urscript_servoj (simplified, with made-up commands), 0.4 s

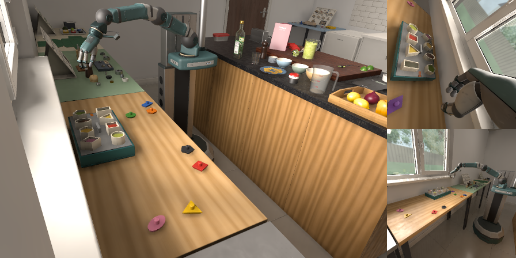R joints 68 55 38 48 -21, 354 -717 243, -17 -14 -98, 63 -78 1, 24, tips 15 27 124, 24 66 125, 6 66 125. Torso joints 635. Base. Camera 1711 -960 643, -74 46 -48, 50 86 5
servoj([1.1820, 0.9636, 0.6645, 0.8296, -0.3614])
rq_move(192)
set_thumb([0.015, 0.027, 0.124])
set_index([0.024, 0.066, 0.125])
set_middle([0.006, 0.066, 0.125])
set_torso([0.635])
set_base([0.000, 0.000, 0.0000])

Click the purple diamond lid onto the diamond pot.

servoj([1.1805, 0.9673, 0.6585, 0.8327, -0.3613])
set_middle([0.006, 0.066, 0.126])
set_base([-0.078, 0.000, 0.0118])
